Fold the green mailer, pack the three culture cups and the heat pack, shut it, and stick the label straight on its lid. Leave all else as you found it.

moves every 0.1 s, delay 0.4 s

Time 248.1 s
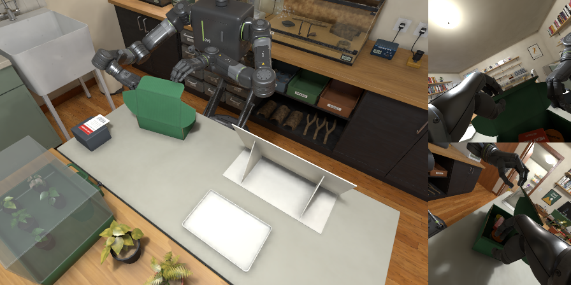C548 R415680494533594497583469454026t515526624i524567625m506567625r490541562l479539558e401669571 L465654482438562451531576557015t516460620i521435624m504425624r488422621l473419609e568643468

R479490501505527485500r500499501 L524501492508511498500t499513504i500493502m500498501
R482490499505527485500r500499501e497511526 L514500496505507499500t499505502i500499501m500502500
R486490497506526484500 Lt500499500i500503500r500501500
R490491493507525484500 L500499501t500506501i500503500m500504500r500505500l499505500
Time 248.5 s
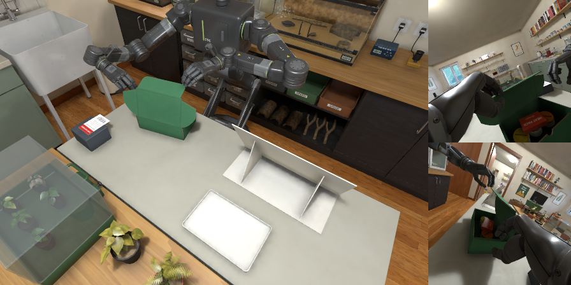C548 R404674495550585487554457428026t515526624i524567625m506567625r490541565l479539559e398672581 L477655478434571474547565560011t516458620i521436624m504427624r488424621l473421609e597636476

R492491488510524483500 Lt500507502m500504501
R494492484512522483500 Lm500504501r500505500l500505500
R495492482514521482500t500502499 Lt500501500m500500499r500505500l500506500
R495493479516520482500t501507499i500498500m500498500r500500499l500500499 Lt501487497i500507499m500502499
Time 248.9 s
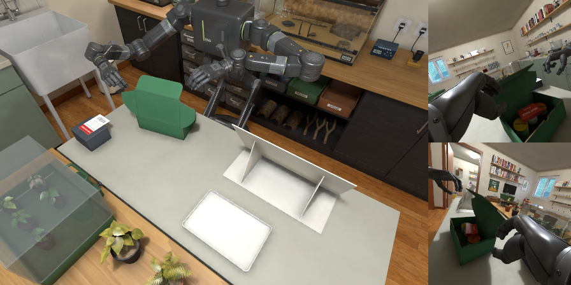C548 R398670494560575473516455412026t515526624i524567625m506567625r490540566l479539559e398676589 L482656477434573484553561559019t515465622i521434625m504428625r488425621l473421609e604635480

R496493476518518482500t500502500i500501500m501500500r500501500l501500500 Lt500501500i500500501m500502500
R497494473519517482500t500504500i500499500m500499500r500500499l500500499
R499495478515513486500t500496501m500501501r500500501l500500501 Li500496501
R500497488508507492500i500499500
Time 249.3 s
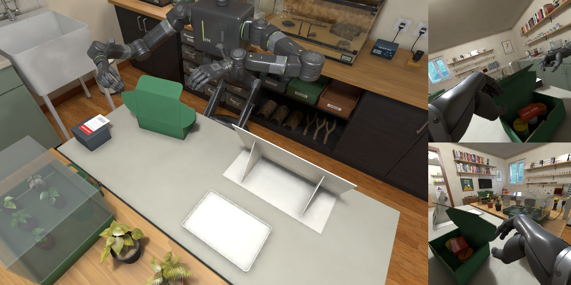C548 R396667487568565466480472406025t515527624i524567625m506567625r490540566l479539559e397676589 L482656477434573484553561559024t515471624i521434625m504431625r488431621l472429609e604635480

hold
hold
L500499501
hold
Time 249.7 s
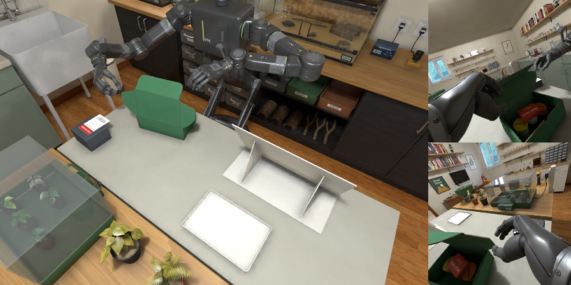C548 R395665478574557465458499409022t515529624i524566625m506567625r490540566l478539559e397671582 L482656477434573484553561559023t515472624i521434626m504434625r488433621l472431609e604635480

hold
R500500501
L500500501
hold
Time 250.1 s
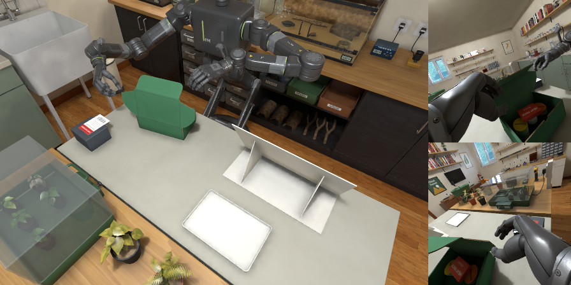C548 R395665478574557465458500409025t515527625i524566625m506567626r490540566l478539560e397671582 L482656477434573484553561559024t515473624i521434626m504434625r488433621l472431609e604635480

hold
hold
hold
L500499499
L500500496502499500500
